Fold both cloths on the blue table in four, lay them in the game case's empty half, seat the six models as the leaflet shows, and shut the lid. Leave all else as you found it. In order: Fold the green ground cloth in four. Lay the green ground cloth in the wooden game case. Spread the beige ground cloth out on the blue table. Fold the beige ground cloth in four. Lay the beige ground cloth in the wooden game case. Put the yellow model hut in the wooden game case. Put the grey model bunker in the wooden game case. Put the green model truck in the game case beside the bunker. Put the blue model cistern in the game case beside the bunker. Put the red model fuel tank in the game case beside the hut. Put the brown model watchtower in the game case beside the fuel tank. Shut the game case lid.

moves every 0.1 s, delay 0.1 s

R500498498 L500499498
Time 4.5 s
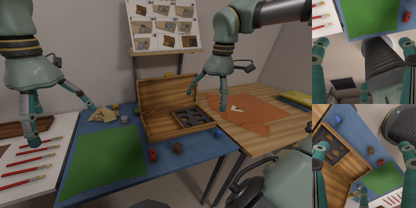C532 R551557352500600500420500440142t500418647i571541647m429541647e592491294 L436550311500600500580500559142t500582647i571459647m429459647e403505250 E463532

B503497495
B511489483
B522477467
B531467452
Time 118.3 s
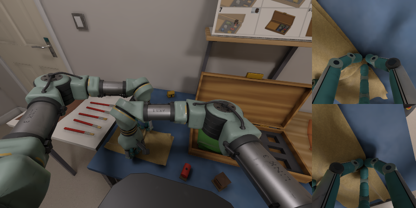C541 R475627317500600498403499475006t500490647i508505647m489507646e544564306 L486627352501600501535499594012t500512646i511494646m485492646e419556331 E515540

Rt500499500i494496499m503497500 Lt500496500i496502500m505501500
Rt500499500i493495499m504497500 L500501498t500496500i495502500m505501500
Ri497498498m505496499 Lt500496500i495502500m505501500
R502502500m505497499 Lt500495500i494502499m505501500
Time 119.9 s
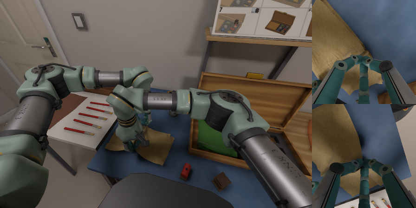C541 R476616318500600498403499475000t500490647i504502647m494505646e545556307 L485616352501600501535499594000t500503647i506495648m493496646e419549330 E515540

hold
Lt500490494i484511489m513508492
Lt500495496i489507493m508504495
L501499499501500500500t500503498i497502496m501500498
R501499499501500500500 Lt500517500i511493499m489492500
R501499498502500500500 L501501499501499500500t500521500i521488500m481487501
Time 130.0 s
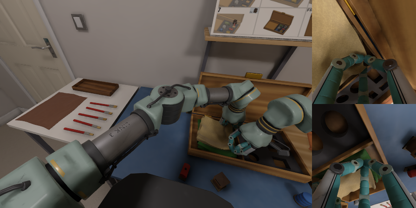C541 R580618316474597505406477473000t500490647i504503647m494505646e634563255 L588618348526594523531469590002t500508646i508498646m492493647e505557314 E515540

hold
hold
hold
R496495499 L495496499
R492490499 L491492499499500501500
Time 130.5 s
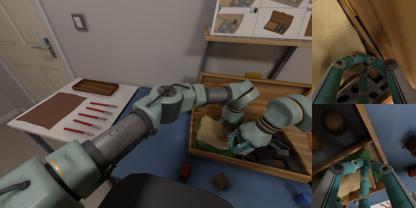C541 R579618316474597505406477473000t500490647i504503647m494505646e634563255 L588618348526594523531469590002t500508646i508498646m492493647e505557315 E515540

R486482499500500499500 L483486500498500502500
R480474499 L476480500497500503500
R475467499501500498500 L469474500496500504500
R471462499 L465471500495500505500
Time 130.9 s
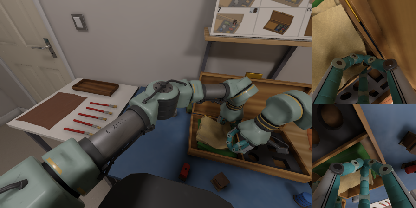C541 R576614316475597505406477474000t500490647i504503647m494505646e633561257 L584615349524595522532471590002t500508646i508498646m492493647e501554318 E515540

R471461500500500498500 L465470500496500505500
R473464500500500498500 L468473500496500505500
R479472499 L474479499497500504500
R485480499 L482485499497500503500
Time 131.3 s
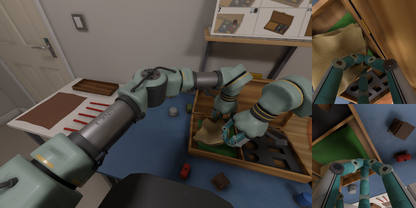C541 R568603316477597505406479473000t500490647i504503647m494505646e630556263 L574606349519597517533477592002t500508646i508498646m492493647e494547322 E515540

R493491499 L491493499
R501500499 L499499499500501500500
R509511499500500501500 L506507499502500499500
R516520499500500502500 L512514499503500497500
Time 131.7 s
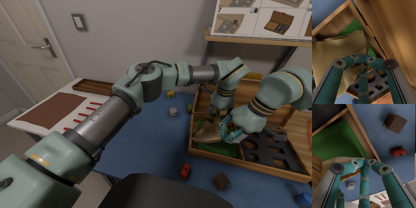C541 R565599316478597505406480473000t500490647i504503647m494505646e628553266 L570603349517597515534480592002t500508646i508498645m492493647e491545323 E515540

R521527499 L517519499503500497500
R525531499500500502500 L520522499503500496500
R525531499 L521522499503500497500
R523530499500500501500 L519521499503500497500
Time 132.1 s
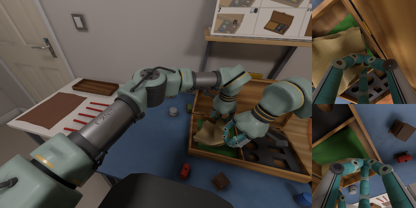C541 R571606316476597505406478473000t500490647i504503647m494505646e631558261 L575609349520596518533476591002t500508646i508498646m492493647e495549322 E515540

R519525499 L516519499
R515521499 L513516499
R510515499 L509512499
R507509499 L506507499
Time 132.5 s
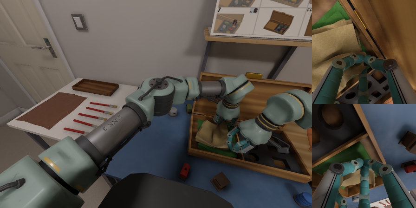C541 R578616316475597505406477473000t500490647i504503647m494505646e633563256 L581616349522596520533474591002t500508646i508498646m492493647e501555318 E515540

R504505499 L503504499
hold
hold
hold
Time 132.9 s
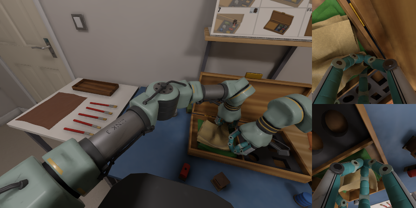C541 R580618316475597505406477473000t500490647i504503647m494505646e634564255 L583618349522595520533473591002t500508646i508498646m492493647e502556317 E515540

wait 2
R495494499 L495494499
R490488500 L491490500499500500500
R481478502500500499500 L484482501499500501500
R473469503 L477475502498500502500
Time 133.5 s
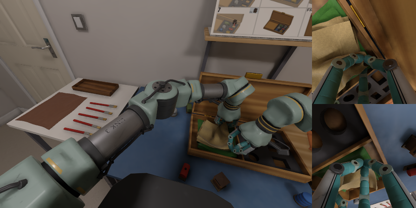C541 R577616316475597505406477473000t500490647i504503647m494505646e633563256 L581616350522596520533474591002t500508646i508498646m492493647e500554318 E515540

R466461504500500498500 L472468503497500503500
R461456505501500497500 L467464504496500504500
R457455506501500497500 L464463505496500504500
R455456507501500497500 L462463506496500505500
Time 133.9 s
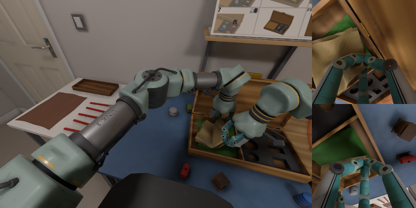C541 R567603318477597506406480474000t500490647i504503647m494505646e628556265 L572606351518597516533478592002t500508646i508498645m492493647e493546323 E515540

R452459510501500497500 L459464509496500505500
R451461512501500496500 L458466511495500505500
R452465512501500496500 L458469512495500505500
R455469512501500496500 L461473510495500505500e481487506
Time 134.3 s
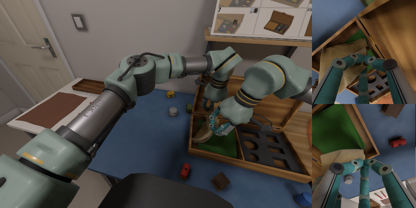C541 R552591322481598507405484473000t500490647i504502647m494505646e618548278 L559595354513598512534484593002t500508646i508498645m492493647e484538326 E515540

R464476509501500497500 L469478508e485490504
R474482506 L478484505497500503500
R485489503501500499500 L487490503
L493494500
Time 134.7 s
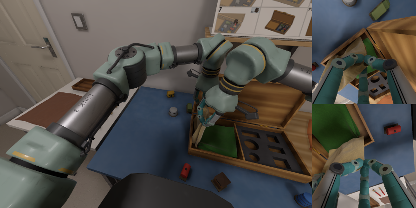C541 R543585324484598507405486473000t500490647i504502647m494505646e612543284 L552590356510599508535489593002t500508646i508498645m492493647e480535327 E515540

hold
L498498499
hold
hold
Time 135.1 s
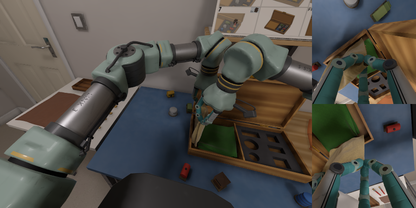C541 R542584325484598508405487473000t500490647i504502647m494505646e610542285 L551589357509599508535490593002t500508646i508498645m492493647e480534327 E515540

hold
hold
hold
hold
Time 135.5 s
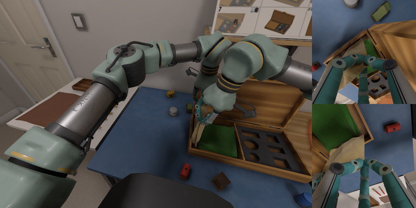C541 R542584325484598508405487473000t500490647i504502647m494505646e610542285 L551589357509599508535490593002t500508646i508498645m492493647e480534327 E515540

hold
hold
hold
hold
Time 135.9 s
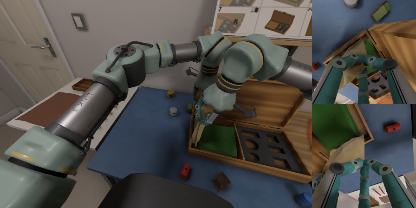C541 R542584324484598508405487473000t500490647i504502647m494505646e610542285 L551589357509599508535490593002t500508646i508498645m492493647e480534327 E515540

hold
hold
hold
R502502498 L502502498
R507507497 L506506497
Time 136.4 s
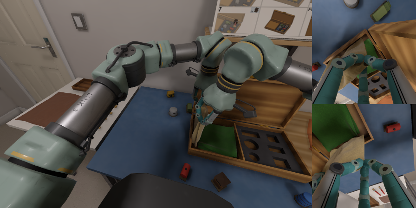C541 R542584324484598508405487473000t500490647i504502647m494505646e610542285 L551589357509599508535490593002t500508646i508498645m492493647e480534327 E515540

R517515494 L514514494502500499500
R527522492499500502500 L523520492503500498500
R536528490499500503500 L531525490504500496500
R543532489499500504500 L536528489505500494500
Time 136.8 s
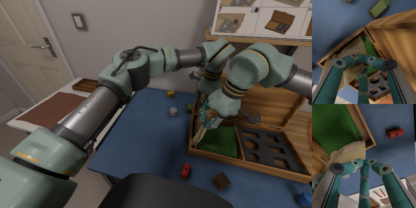C541 R548589323483598507405486473000t500490647i504502647m494505646e614545282 L556594355510599510535488593002t500508646i508498645m492493647e483537326 E515540

R545535488498500505500 L537529489506500493500
R545536488498499505500 L537529489506500493500
R544536489499499504500 L535529489505500494500
R542535490499500503500 L534529490505500494500
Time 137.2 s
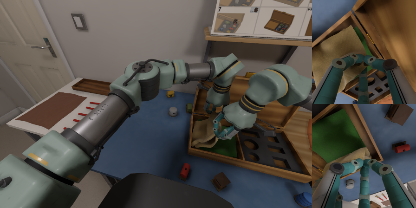C541 R562601320478597505406480473000t500490647i504502647m494505646e624554271 L568603352516597515534480592002t500508646i508498645m492493647e489544324 E515540

R538534490500500502500 L531528491504500495500
R533532491500500502500 L527526492504500496500
R527527493500500501500 L522522494
R521523494 L517517494
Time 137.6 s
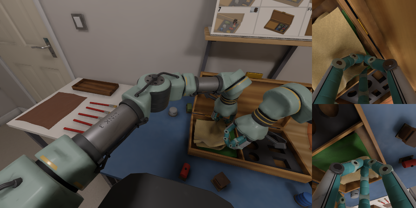C541 R574612317475597505407477473000t500490647i504502647m494505646e631561260 L578613350521596519533474591002t500508646i508498645m492493647e497551321 E515540

R515517495 L512512496
R509511497 L507508497
R505505498
hold
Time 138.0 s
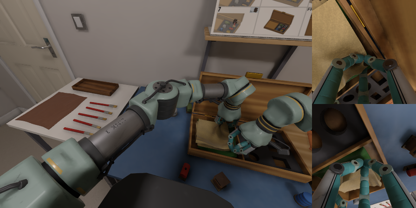C541 R579617316474597505407477473000t500490647i504503647m494505646e634564255 L583617349522596520532473591002t500508646i508498645m492493647e502555317 E515540

L499499499
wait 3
Rt500515492i481489485m516489488 Lt500487492i483507489m518513487
Rt500505496i493496493m506495495 Lt500497496i493501495m507506494
Rt500495499i507504498m494502499 Lt500509500i505494500m495499499
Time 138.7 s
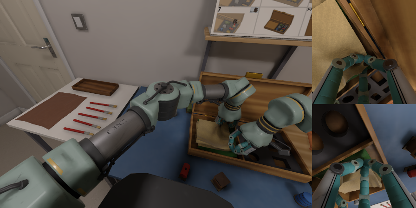C541 R580618316475597505407477473000t500490647i504503647m494505646e634564255 L583617349522595520532473591002t500508646i508498645m492493647e502556317 E515540

Rt500491500i512507500m489505501 Lt500513500i510491501m490496500
Rt500490501i513508501m488505502 Lt500513502i511490503m490495501
Rt500494501i508505501m492504501
Rm497501500 Lt500502501i503498501m497499501
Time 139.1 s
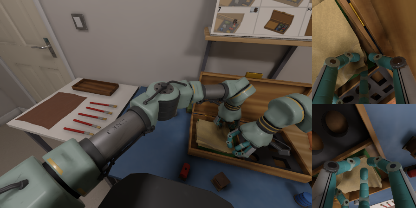C541 R580618316475597505406477473020t500481646i515508646m485509646e634564255 L583617349522595520532473591024t500521646i517490646m483490646e502556317 E515540

hold
Lt500499500
Lm501500500
R499499499
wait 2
R499494499e500495501 L498495499
R499489499 L498490499
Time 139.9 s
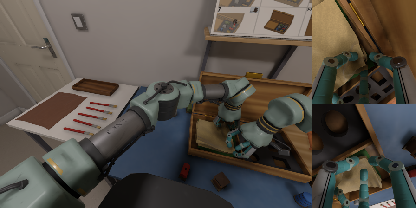C541 R580618316475597505407477473023t500480647i517509646m483509646e634564255 L583617349522595520532473591027t500521647i519489647m482489647e502556317 E515540

R499478499 L498481499
R499470498 L498473498
R503463493500497499500 L496467494
R507461486500493497500 L492464489
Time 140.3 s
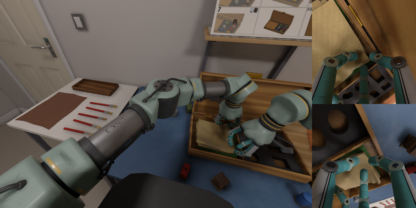C541 R580613316475597505406477473023t500480647i517509646m483509646e634561255 L583613349522595520532473591027t500521647i519489647m482489647e502553317 E515540

R516462474501487494500 L485468479
R523466463501482491500 L478473469
R530470453501477488500 L471479457
R534474447501474486500 L466484450e465489518
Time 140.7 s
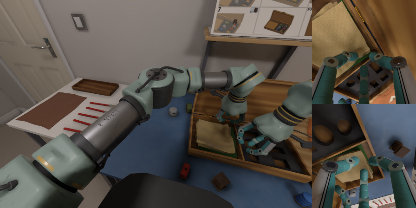C541 R586600307481598503410483460023t500480647i517509646m483509646e637551247 L579603343522595521532473591027t500521647i519489647m482489647e494544321 E515540

R534476446500474486500 L465488449e469491515
R532479450500475487500 L467491453
R525484460500480490500 L474493463
R517488471500486493500 L481495473
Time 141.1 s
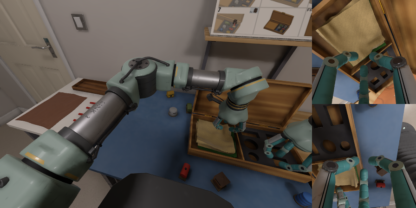C540 R597593291495600500423496436023t500480647i517509646m483509646e641545234 L569599328522595521532473591027t500521647i519489647m482489647e485541326 E515540

R509493483500492496500 L488497484
hold
R501497496
hold
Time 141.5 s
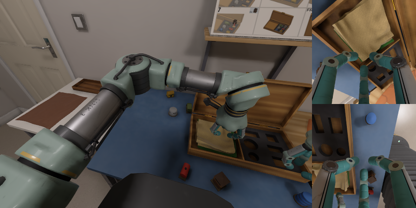C540 R601592286499600500429500429023t500480647i517509646m483509646e641545230 L565598323522595521532473591027t500521647i519489647m482489647e484540327 E515540

R499498499
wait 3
L500499499
hold
hold
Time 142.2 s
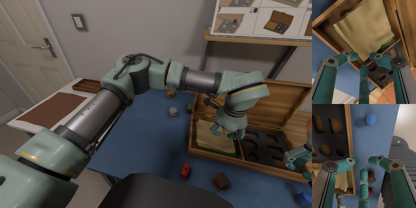C540 R601591286500600500429500429023t500480647i517509646m483509646e642544230 L565598323522595520532473591027t500521647i519489647m482489647e484540327 E515540

hold
L499498500
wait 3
L499499499 B499500496
B498500486
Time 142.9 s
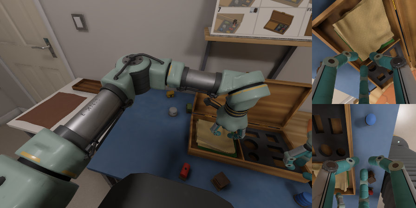C540 R601591286500600500429500429023t500480647i517509646m483509646e641544230 L565598323522595520532473591027t500521647i519489647m482489647e484540326 E515540

B496500471
B494501457
B492501445
B491501436
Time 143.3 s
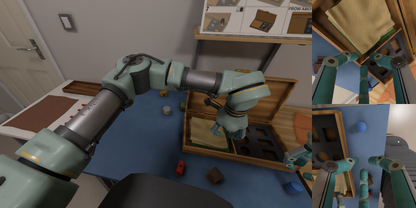C541 R601591285500600500429500429023t500480647i517509646m483509646e642544229 L566598322522596520532473591027t500521647i519489647m482489647e484540326 E515540

B490501430
B490501428
B490501430
B491501436
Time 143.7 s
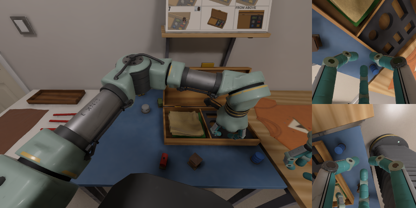C540 R601591285499600500429500429023t500480647i517509646m483509646e641544230 L565598322522595520532473591027t500521647i519489647m482489647e484540326 E515540

B492501444
B494501455
B496500468
B498500484
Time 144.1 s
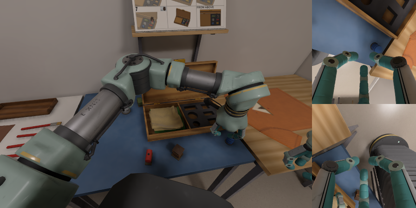C540 R601591286499600500429500429023t500480647i517509646m483509646e641544230 L565598323521595521532473591027t500521647i519489647m482489647e484540327 E515540

B499500491
B500501485
B501502471
B502504456
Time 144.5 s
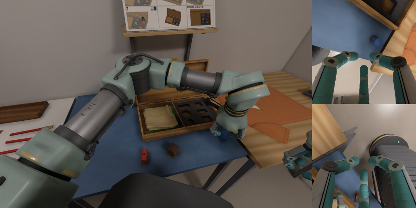C541 R601591286500600500429500429023t500480647i517509646m483509646e642544230 L565598323522596520532473591027t500521647i519489647m482489647e484540326 E515540

B502504444
B502505435
B502505430
B502505428
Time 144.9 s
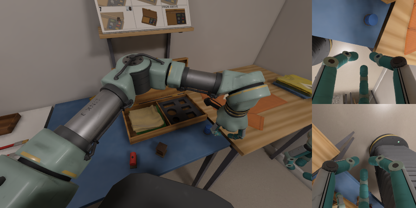C541 R601591285500600500429500429023t500480647i517509646m483509646e642544229 L566598322522595520532473591027t500521647i519489647m482489647e484540326 E515540

B502505431
B502505436
B502504444
B501503455
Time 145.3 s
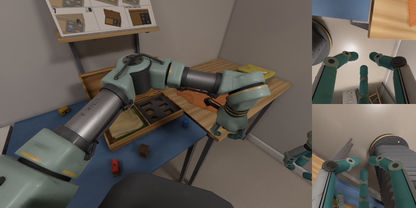C540 R601591286499600500429500429023t500480647i517509646m483509646e641544230 L565598323522595520532473591027t500521647i519489647m482489647e484540327 E515540

B501502469
B500501484
hold
hold
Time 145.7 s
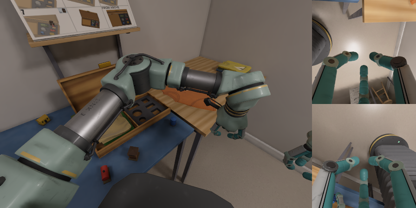C540 R601591286499600500429500429023t500480647i517509646m483509646e641544230 L565598323521595520532473591027t500521647i519489647m482489647e484540327 E515540

hold
hold
L498499499
L492499499500499500500t500508500i507496500m493496500
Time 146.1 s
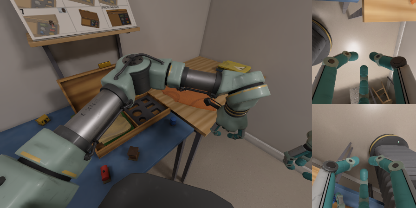C540 R601591286500600500429500429023t500480647i517509646m483509646e642544230 L565598323522595520532473591027t500521647i519489647m482489647e484540326 E515540

L483499500500498500500t500515500i512493500m487493500
L468500502499496500500
L454501503499494499500
L441502504499492499500
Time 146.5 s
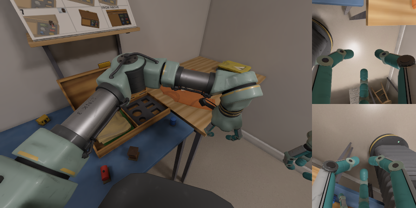C540 R601591286499600500429500429023t500480647i517509646m483509646e641544230 L558599323521596521529474592054t500536647i530483647m470483647e477540329 E515540

L432503504498491499500
L427504504498490500500
L425504504498490500500
L425504505498490500500
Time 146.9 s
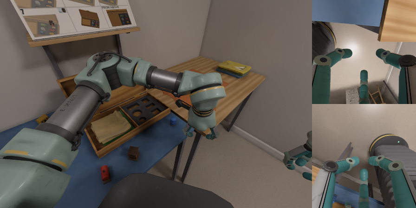C540 R601591286500600500429500429023t500480647i517509646m483509646e642544230 L539600325520596521520475595056t500536647i531482647m469482647e463541333 E515540

L424503505498490500500
L424503505498490500500
L424503505498490500500
L425504504498490500500
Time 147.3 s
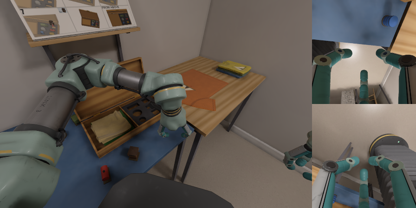C540 R601591286499600500429500429023t500480647i517509646m483509646e642544229 L515601327518596521510477597056t500536647i531482647m469482647e440542334 E515540

L425504504498490500500
L424504504498490500500
L424503505498490500500
L424503505498490499500
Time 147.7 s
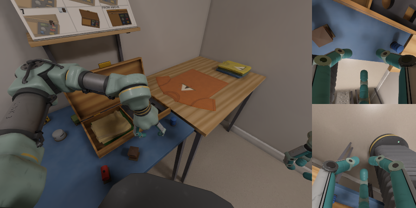C540 R601591286499600500429500429023t500480647i517509646m483509646e642545229 L492603329517596521499479598056t500536647i531482647m469482647e416545329 E515540

L425504505498490499500
L425504504498490500500
L425504504498490500500
L425504504499490500500
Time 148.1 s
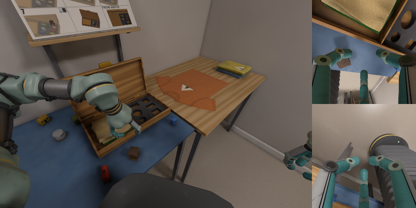C540 R601591286500600500429500429023t500480647i517509646m483509646e642545229 L468604331515597521488481597056t500536647i531482647m469482647e392548316 E515540

L425504505499490500500
L425503505499490500500
L425503505498490500500
L425503504498490500500
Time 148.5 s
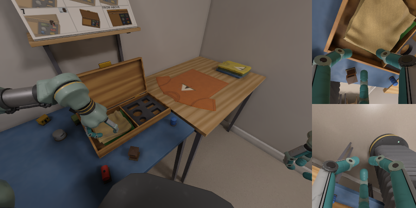C540 R601591286500600500429500429023t500480647i517509646m483509646e642545230 L444606333513597521477482596056t500536647i531482647m469482647e373551297 E515540

L425503505498490500500
L425503506498490500500
L426503508499490500500
L427504512499490500500
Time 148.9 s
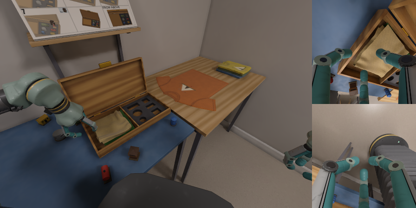C540 R601591286500600500429500429023t500480647i517509646m483509646e642545230 L421607335512597520467485593056t500536647i531482647m469482647e363554278 E515540

L428504516498490500500
L429504521498490500500
L431503525498490500500
L431503528498490501500
